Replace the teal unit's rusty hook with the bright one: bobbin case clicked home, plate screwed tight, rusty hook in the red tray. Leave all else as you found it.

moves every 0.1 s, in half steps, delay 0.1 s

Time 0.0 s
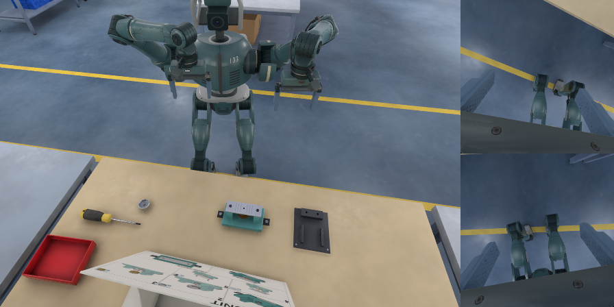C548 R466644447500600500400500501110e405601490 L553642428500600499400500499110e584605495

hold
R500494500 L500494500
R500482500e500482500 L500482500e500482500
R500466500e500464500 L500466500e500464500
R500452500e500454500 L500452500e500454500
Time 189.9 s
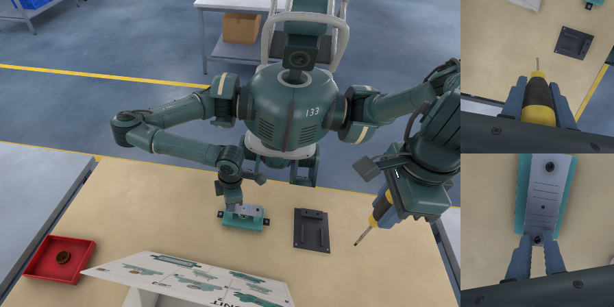C548 R500685362500600501518501402017e429626388 L567609310500600500513500599029e613577365

R501478498497498500500
R498464499498500499540
R490460503500502497540
R474462506499506492540 L496502505500502500500
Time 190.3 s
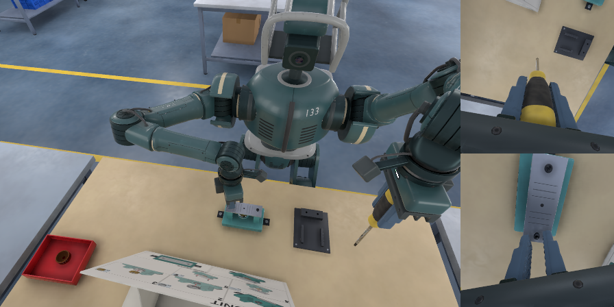C548 R499680361501600500518500402021e428624390 L567609310500600500513500599029e613577365

R449470512500512483534 L487510515500510500500
R427480519500518473500 L472520529500520500500
R415484522501522468500 L453534547500532500500
R412484522499522467500 L441546561500542500500
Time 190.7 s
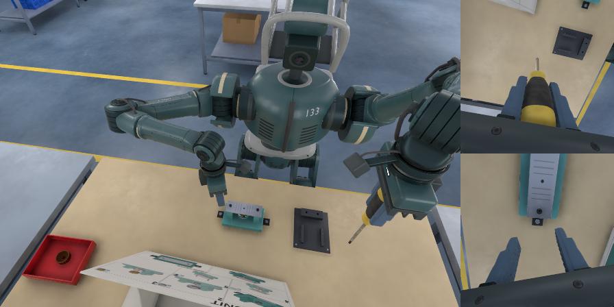C548 R487674364516599499508497400057e417629412 L563613314500600500523500597029e615576365

R409484523501522468500 L434552566500548500500
R410484521501522468500 L434552566500548500500
R414486519501522468500 L433552568502548501500
R423486518500520473500 L433552568502548501500
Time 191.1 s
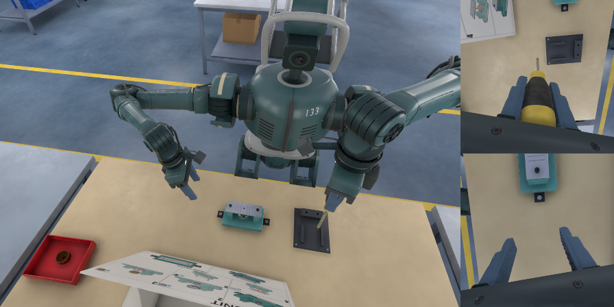C548 R468670369538592495491498400059e413635440 L548624328500600500555500583029e613576365

R443490513500514480500 L433552568500548500500
R465494507501508488500 L433552568500548500500
R486498502501504496500 L433552568502548501500e455504494
L436552567502546501500
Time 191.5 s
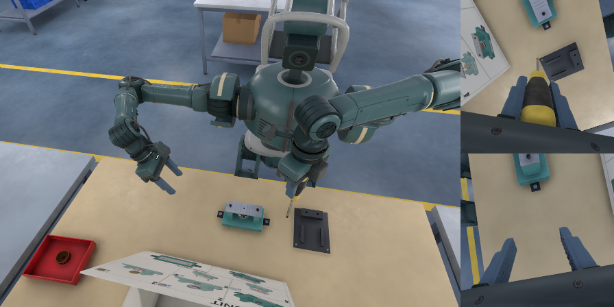C548 R457668371549586491482500402059e414636448 L534635343500600500581500559029e604577363

L438548564502544501500
L448542554500538500500
L466534532499524502500
L484524515500512503500
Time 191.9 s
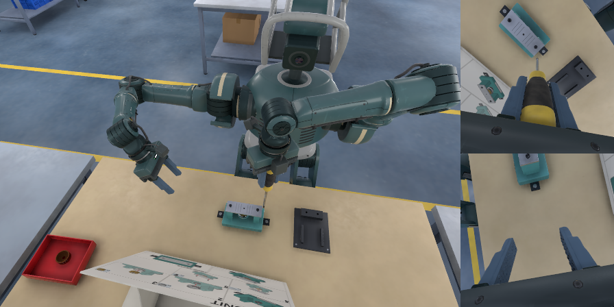C548 R457668371549587491481500402059e414636448 L522645355500600500595500532029e595579362

L495512506502504501500
hold
hold
hold
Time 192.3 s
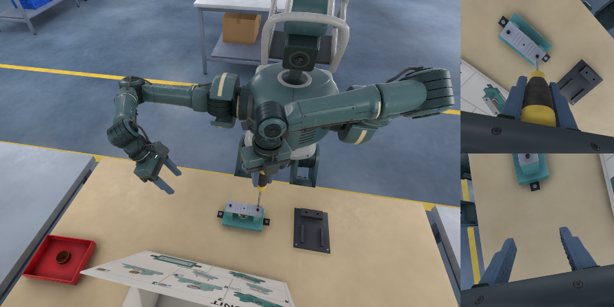C548 R457668371549587491481500402059e414636448 L520647357499600500596500529029e594580361

L500502500498464499500
L499508502498428499500
L498510503498412499500
L499508502500412500500
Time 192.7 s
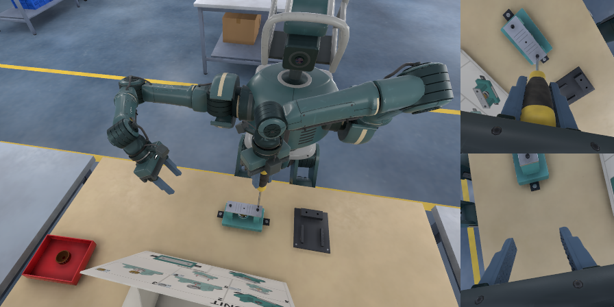C548 R457668371549587491481500402059e414636448 L520648357500600500581500559029e592576365

L500508500500412500500
L500508500500418500500
L500506500500448500500
L500502500500482500500
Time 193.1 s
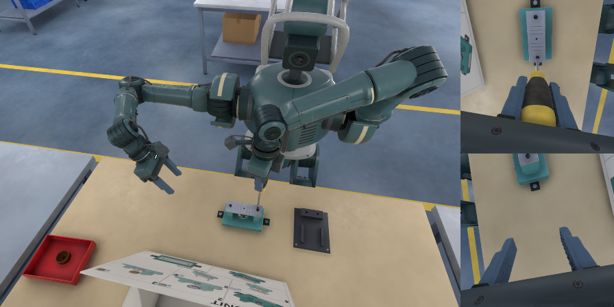C548 R457668371549587491481500402059e414636448 L520650357500600500532500595029e590573371

hold
L500498500500500500500
L500500500500502500500
L500506500500520500500
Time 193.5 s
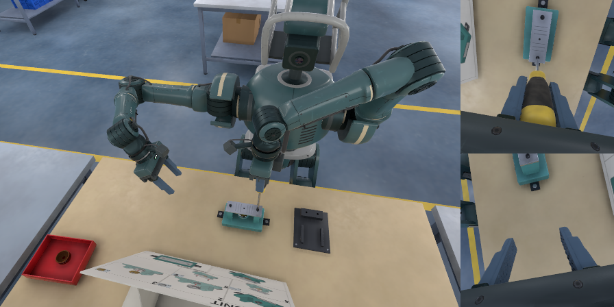C548 R457668371549587491481500402059e414636448 L520650357500600500530500595029e590573371

L500512500500542500500
L500510500500574500500
L498506499502602501500
L498506499502616501500e513534455
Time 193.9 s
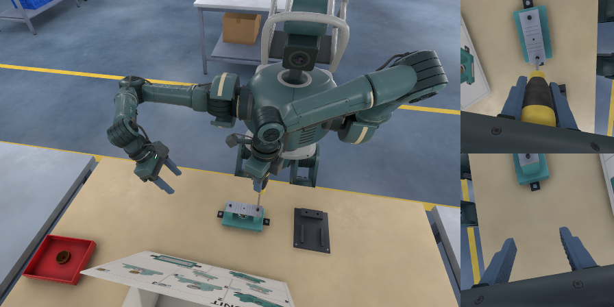C548 R457668371549587490481500402059e414636448 L520651357501600500573500569029e592577365

L500504500502618501500
L499504502502618501500
L500504500502618501500
L500504500502618501500
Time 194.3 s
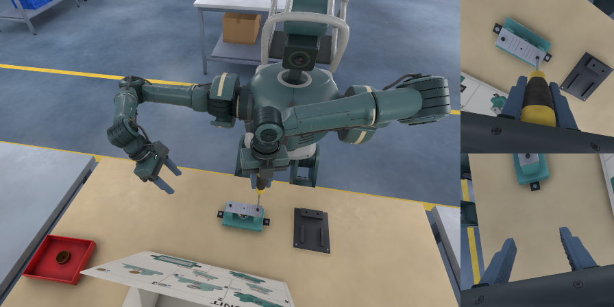C548 R457668371549587491481500402059e414636448 L520652357500600499599500490029e594584356

L500504500502618501500e504536468
L500504500502618501500
L500504500502618501500
L500504500502618501500
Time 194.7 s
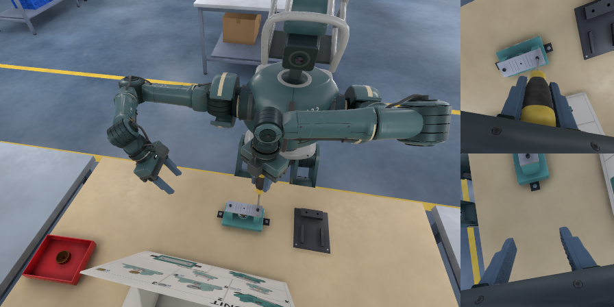C548 R457668371549587491481500402059e414636448 L520652357500600500557500418029e594592350

L500504500500620500500
L502504501500618500500e497532480
L503504500500618500500
L501504498500618500500
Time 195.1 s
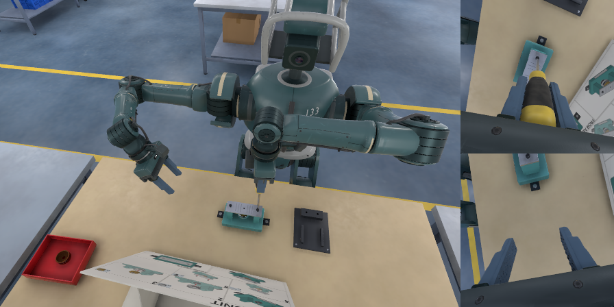C548 R457668371549587491481500402059e414636448 L520652357500600500473500404029e594600345

L501504498501618498500
L501504498500620500500
L501504498500618500500e495528489
L501504498500618500500
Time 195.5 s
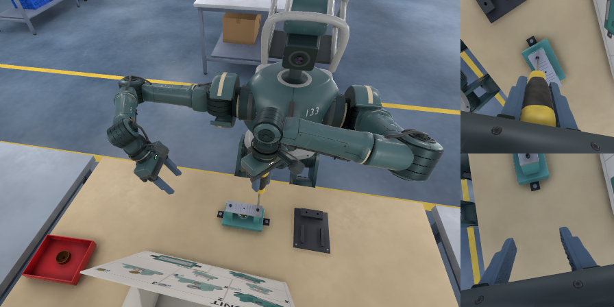C548 R457668371549587491481500402059e414636448 L520652357500600501409500457029e593607342

L501504498500618500500
L501504498499618502500
L501504498499618502500e498510496
L501504498497620500500e500498500
